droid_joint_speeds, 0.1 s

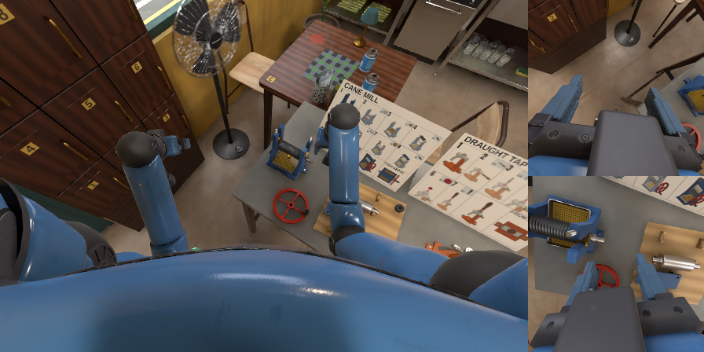R joints -6 13 106 -4 -110 9, 526 -184 1025, 17 -5 -98, -9 -100 4, 58. L joints 15 -5 142 0 -102 0, 445 314 1124, 55 15 -82, 26 -97 0, 94. Torso joints 804. Base. Camera 91 5 1708, 43 3 -90, 7 -100 0

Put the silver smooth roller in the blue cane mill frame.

[0.56, -0.37, 0.02, 0.25, 0.17, -1.80, 0.39, 0.01, 0.00, -0.01, 0.01, 0.00, -0.01, 0.00, 0.000, 0.000, 0.000, 0.00]
